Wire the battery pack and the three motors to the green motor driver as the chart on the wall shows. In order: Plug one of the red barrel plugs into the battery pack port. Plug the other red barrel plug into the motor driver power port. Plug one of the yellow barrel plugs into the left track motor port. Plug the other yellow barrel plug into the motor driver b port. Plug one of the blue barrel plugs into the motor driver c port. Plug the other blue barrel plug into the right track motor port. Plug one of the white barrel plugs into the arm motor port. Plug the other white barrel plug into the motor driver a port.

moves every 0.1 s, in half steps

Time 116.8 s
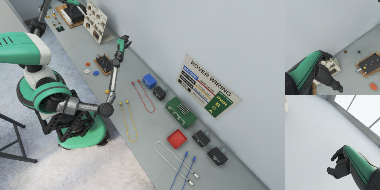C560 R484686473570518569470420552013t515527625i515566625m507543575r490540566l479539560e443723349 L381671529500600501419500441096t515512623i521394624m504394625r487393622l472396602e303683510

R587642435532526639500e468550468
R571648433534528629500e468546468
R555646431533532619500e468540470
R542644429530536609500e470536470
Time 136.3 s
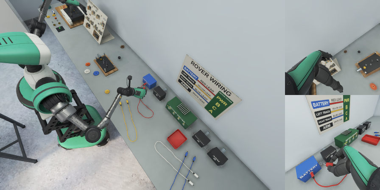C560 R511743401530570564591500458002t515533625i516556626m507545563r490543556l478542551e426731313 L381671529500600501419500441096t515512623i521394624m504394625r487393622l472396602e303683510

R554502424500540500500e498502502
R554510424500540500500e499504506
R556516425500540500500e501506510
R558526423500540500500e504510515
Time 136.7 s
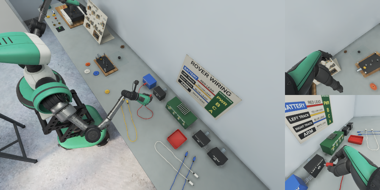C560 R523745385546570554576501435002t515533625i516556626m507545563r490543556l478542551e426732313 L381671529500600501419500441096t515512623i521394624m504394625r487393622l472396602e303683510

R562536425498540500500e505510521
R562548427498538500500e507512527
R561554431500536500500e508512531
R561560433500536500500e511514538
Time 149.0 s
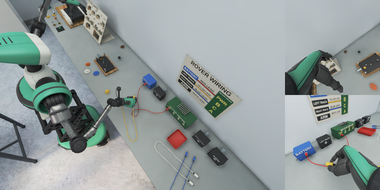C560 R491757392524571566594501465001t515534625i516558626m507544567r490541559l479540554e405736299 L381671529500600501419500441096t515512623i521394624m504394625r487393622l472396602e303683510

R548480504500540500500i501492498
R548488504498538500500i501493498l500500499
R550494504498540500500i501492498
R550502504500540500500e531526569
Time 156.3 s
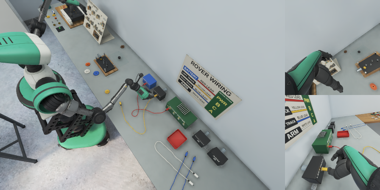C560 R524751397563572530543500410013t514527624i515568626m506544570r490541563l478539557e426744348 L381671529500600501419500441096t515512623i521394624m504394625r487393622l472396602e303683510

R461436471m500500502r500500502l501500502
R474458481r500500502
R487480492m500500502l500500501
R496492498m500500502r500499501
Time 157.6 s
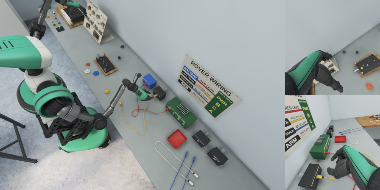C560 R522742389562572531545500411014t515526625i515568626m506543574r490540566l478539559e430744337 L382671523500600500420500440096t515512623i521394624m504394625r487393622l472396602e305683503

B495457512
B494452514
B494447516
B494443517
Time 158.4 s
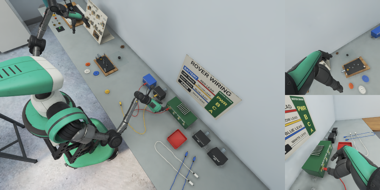C560 R546742365559572537553500415014t515526625i515568626m506543574r490540566l478539559e457744308 L394671486500600501426500433096t515512623i521394624m504394625r487393622l472396602e317683462

B494437518
B494439518
B494442517
B494445516
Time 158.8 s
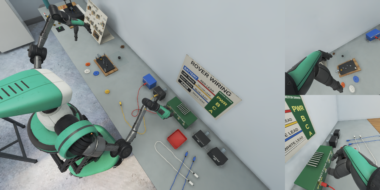C560 R559742355557572540557500418014t515526625i515568626m506543574r490540566l478539559e473744293 L402671468500600501430500429096t515512623i521394624m504394625r487393622l472396602e326683439

B494450514
B495456512
B495463510
B497470509
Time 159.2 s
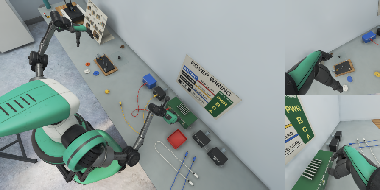C560 R567742347556572542560500420013t515526625i515568626m506543574r490540566l478539559e485744282 L407671456500600501432501427096t515512623i521394624m504394625r487393622l472396602e333683423

B497477507
B498484505
hold
hold
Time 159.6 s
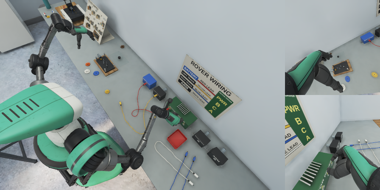C560 R571742345555572542561500421013t515526625i515568626m506543574r490540566l478539559e490744278 L409671450500600501433500426096t515512623i521394624m504394625r487393622l472396602e336683416

hold
hold
hold
hold
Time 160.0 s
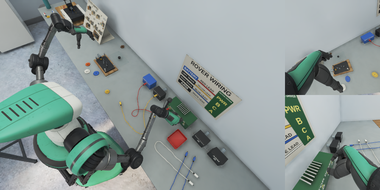C560 R571742345555572542561500421013t515526625i515568626m506543574r490540566l478539559e490744278 L409671451500600501433500426096t515512623i521394624m504394625r487393622l472396602e336683417

R490502501500498500500
R477504507500494500500
R454510512500488500500
R435514518500482500500
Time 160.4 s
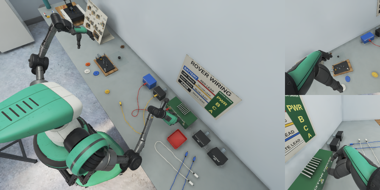C560 R565743347553572545565500424013t515526625i515568626m506543574r490540566l478539559e488745276 L409671451500600501433500426096t515512623i521394624m504394625r487393622l472396602e336683417

R412518523500478500500
R398520527500474500500e466522463
R389522528500470500500e467520459
R389520530500470500500e468518464
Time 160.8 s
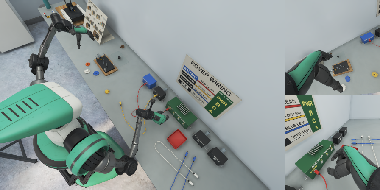C560 R547747352545572553576500435013t515526625i515568626m506543574r490540566l478539559e482750269 L409671451500600501433500426096t515512623i521394624m504394625r487393622l472396602e336683417

R389518530500470500500e468518470
R389514530502470500500e469514474
R387512530502470500500e473512476
R387510532502470500500e474510483
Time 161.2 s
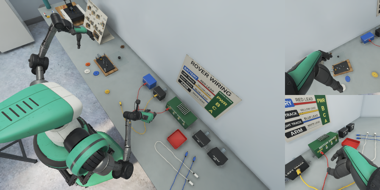C560 R524750358534571561588500452013t515526625i515568626m506543574r490540566l478539559e475753264 L409671451500600501433500426096t515512623i521394624m504394625r487393622l472396602e336683417

R387512532500468500500e476508487
R389514532500468500500e477508489
R389520530500470502500e477508491
R391524530500470502500e477508493
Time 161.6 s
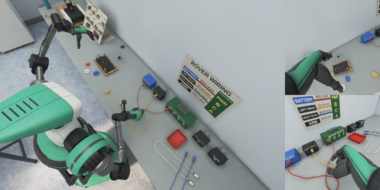C560 R498754365518571568597500474013t515526625i515568626m506543574r490540566l478539559e471755262 L409671451500600501433500426096t515512623i521394624m504394625r487393622l472396602e336683417

R391528530502470500500e477508493
R393534531502470500500e478508495
R395536529502472500500e478506497
R402538528500474500500e480506499
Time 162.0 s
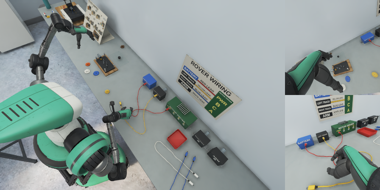C560 R476760371505571570600499493013t515526625i515568626m506543574r490540566l478539559e466757261 L409671451500600501433500426096t515512623i521394624m504394625r487393622l472396602e336683417

R416534523500476500500
R433530520500480500500
R454520514500486502500
R471512508500492502500
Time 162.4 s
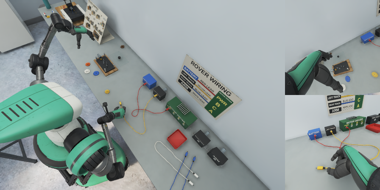C560 R463766375497571570600500505013t515526625i515568626m506543574r490540566l478539559e462758261 L409671451500600501433500426096t515512623i521394624m504394625r487393622l472396602e336683417

R488506502
hold
R500500500
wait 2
R499502510
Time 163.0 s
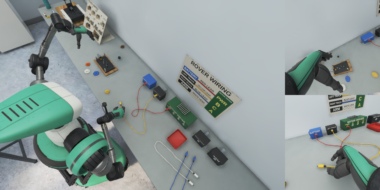C560 R462767375496571570600500506013t515526625i515568626m506543574r490540566l478539559e462758261 L409671451500600501433500426096t515512623i521394624m504394625r487393622l472396602e336683417

R499508520
R499514540
R499522554500502500500
R497530552e492504545
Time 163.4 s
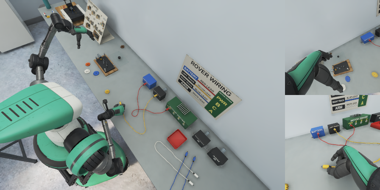C560 R462770384496571570600500505013t515526625i515568626m506543574r490540566l478539559e460759268 L409671451500600501433500426096t515512623i521394624m504394625r487393622l472396602e336683417

R497534538e496502528
R500532518e501500510
R499528506
R500520500
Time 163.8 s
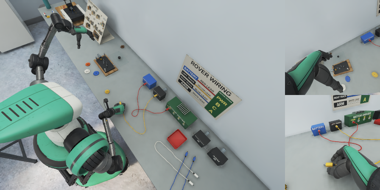C560 R461776388496571570600500505013t515527625i515568626m506543574r490540566l478539559e459759271 L409671451500600501433500426096t515512623i521394624m504394625r487393622l472396602e336683417

R500512498
Ri500499500
hold
R500506500
Rl501500500
Rt498501499
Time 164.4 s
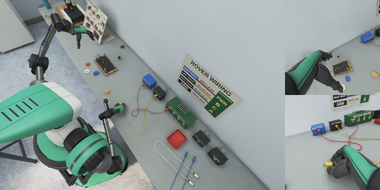C560 R462777388497571570600500505013t516526625i515567626m506543574r490540566l479539559e459759271 L409671451500600501433500426096t515512623i521394624m504394625r487393622l472396602e336683417

R500506500500500500500i500499499
Rl500499501
hold
Rt498502500i499498500
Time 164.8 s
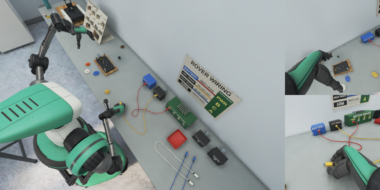C560 R462777388497571571600500505012t516527624i515566625m506543574r490540566l479539560e459759271 L409671451500600501433500426096t515512623i521394624m504394625r487393622l472396602e336683417

R500502500t499503500i500497500
R500500500l500501500
R500498500t499504500i500496500
hold
Rt499503500i500497500
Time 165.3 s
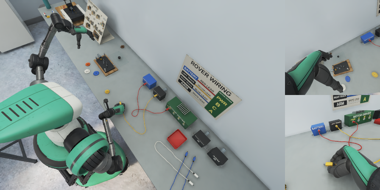C560 R461777388497571570600500505006t515531624i515562625m506543574r490540566l479539560e459759271 L409671451500600501433500426096t515512623i521394624m504394625r487393622l472396602e336683417

Rt500503500i501496500
Rt500504500
Rt500504500i500496500
Rt500502500i500498500
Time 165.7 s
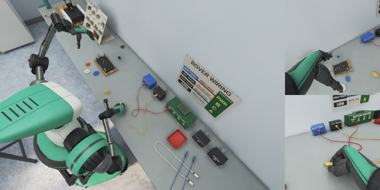C560 R461777388497571570600500505002t515534625i516560626m506543574r490540566l479539560e459759271 L409671451500600501433500426096t515512623i521394624m504394625r487393622l472396602e336683417

Rt500507498i501493498m500500499r500500499l500500498
Rt501512496i502488496m500500497r500500497
R500498500t501513496i502487496l501500497
R500492500m500500497r500500497
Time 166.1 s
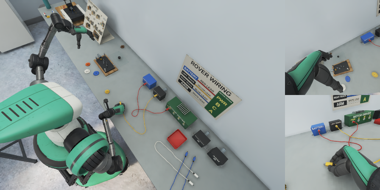C560 R462776388497571570600500505001t515535624i516558626m507543571r490540563l479539557e459759271 L409671451500600501433500426096t515512623i521394624m504394625r487393622l472396602e336683417

R502478498m500500497r500500497l501501497
R504462497500502500500m500500497
R515444492500506502500m500500497r500500497l500500498
R532430484500512502500m500500497l500500498e508498513
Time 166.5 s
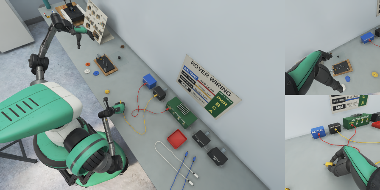C560 R464768386498571570600500503001t515535624i516558626m507544567r490540560l479540554e459759272 L409671451500600501433500426096t515512623i521394624m504394625r487393622l472396602e336683417

R554422473499520504500m500500497r500501497l500500498e512498514
R571424465499526506500e512498514
R580430458499530508500m500500497r500501498l500501498e508498513
R586434457499532506500e510496517
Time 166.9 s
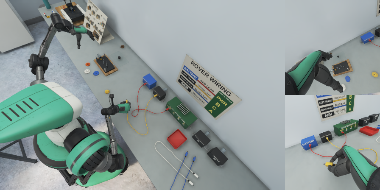C560 R478753379507571570599505485001t515535624i516558626m507544564r490541557l478541552e461759275 L409671451500600501433500426096t515512623i521394624m504394625r487393622l472396602e336683417

R591440455499534506500e512496518
R595450452501534506500m500501499r500502499l500501499e516496518
R597462450501536508500e516496514
R601472449501538508500e517494512
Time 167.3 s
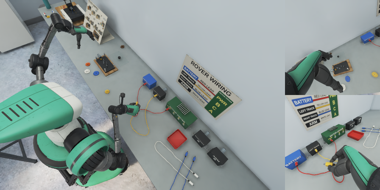C560 R498744369520572567592510462001t515535624i516558626m507545563r490543556l478542551e464758278 L409671451500600501433500426096t515512623i521394624m504394625r487393622l472396602e336683417

R601482449501538506500e515492510
R603492449501538506500e515494506
R603502449503538506500e516494504
R603510449503538506500e516494502
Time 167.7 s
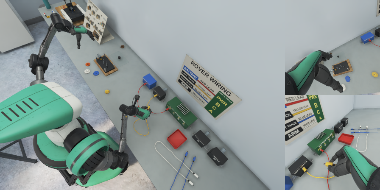C560 R519743359532572562579516440001t515535624i516558626m507545563r490543556l478542551e467757279 L409671451500600501433500426096t515512623i521394624m504394625r487393622l472396602e336683417

R601520449503538506500e514494500
R601528449503536506500e514494500
R599538450503534504500e512496498
R595548454503532504500e510496497
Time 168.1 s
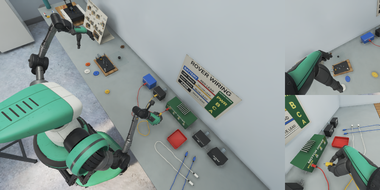C560 R540749349543572554561520424001t515535624i516558626m507545563r490543556l478542551e470756279 L409671451500600501433500426096t515512623i521394624m504394625r487393622l472396602e336683417

R591554455503530504500e508496499
R588558457503528504500e510494501
R581560466504526502500e513494508
R573558481504522502500
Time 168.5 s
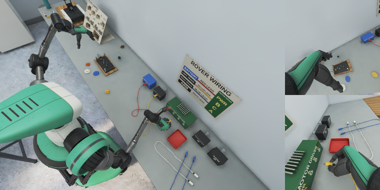C560 R557761341551572547545524414001t515535624i516558626m507545563r490543556l478542551e472755279 L409671451500600501433500426096t515512623i521394624m504394625r487393622l472396602e336683417

R559548498502518502500
R541536509502512500500
R524522515502508500500
R513514512
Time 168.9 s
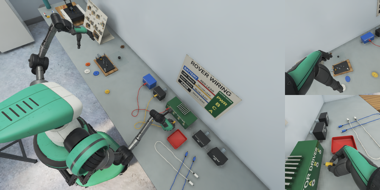C560 R565768342553572544537526411001t515535624i516558626m507545563r490543556l478542551e475753284 L409671451500600501433500426096t515512623i521394624m504394625r487393622l472396602e336683417

R507506507
hold
hold
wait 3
R507498505500496498500
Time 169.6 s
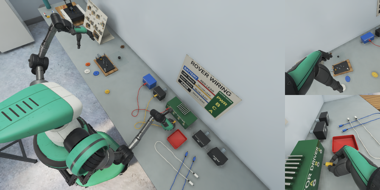C560 R566768343553572544537526411001t515535624i516558626m507545563r490543556l478542551e475753285 L409671451500600501433500426096t515512623i521394624m504394625r487393622l472396602e336683417

R515498510500492498500
R519498512
R517498510
R515500510
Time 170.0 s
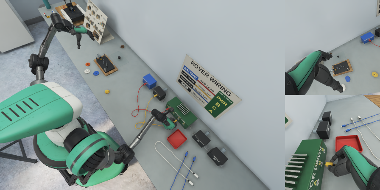C560 R568768345552572546541526412001t515535624i516558626m507545563r490543556l478542551e477751286 L409671451500600501433500426096t515512623i521394624m504394625r487393622l472396602e336683417

R513498510
R509500507
R505498507
R505500507
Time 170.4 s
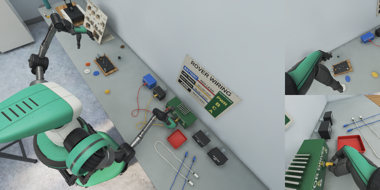C560 R571768346552572546541526412001t515535624i516558626m507545563r490543556l478542551e478750288 L409671451500600501433500426096t515512623i521394624m504394625r487393622l472396602e336683417

R503500506
hold
hold
hold
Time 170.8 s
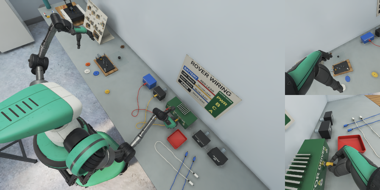C560 R571768347552572545541526412001t514535624i516558626m507545563r490543556l478542551e478750288 L409671451500600501433500426096t515512623i521394624m504394625r487393622l472396602e336683417

Rt504521492i504479491m500500501r499500501l501500501
Rt505532485i506469483
R503500508t506534483i507466480
R504498515500502500500i506466480r500500499
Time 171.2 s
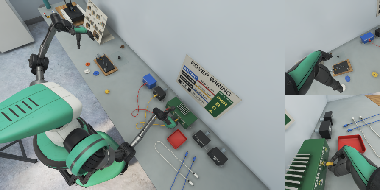C560 R571768347552572545540526412000t514536624i516557625m507545563r489543557l478542552e478750288 L409671451500600501433500426096t515512623i521394624m504394625r487393622l472396602e336683417

R504498517i507466481m500500499l500500499
R506498517500502500500
hold
R506500513502500498500
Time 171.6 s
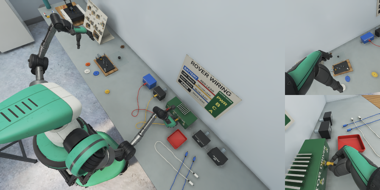C560 R571767348553573544538525411000t514537624i516558625m507545563r490543556l478542551e479749290 L408671451500600501433501426096t515512623i521394624m504394625r487393622l472396602e336683417

hold
hold
R508500513502494500500
R512500516502492500500
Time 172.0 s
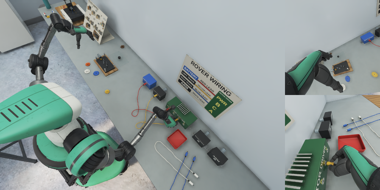C560 R571767348553572544539526412000t513538623i516559626m507545563r490543556l478542551e479749290 L408671451500600501433501426096t515512623i521394624m504394625r487393622l472396602e336683417

R514500518502492498500
R514502520
R514504520
R514504520
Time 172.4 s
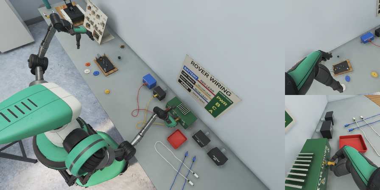C560 R572767349552572545541526412000t510539622i515560626m507545563r490543556l478542551e479749290 L408671450500600501433501426096t515512623i521394624m504394625r487393622l472396602e336683417

hold
hold
hold
R512502516502488500500
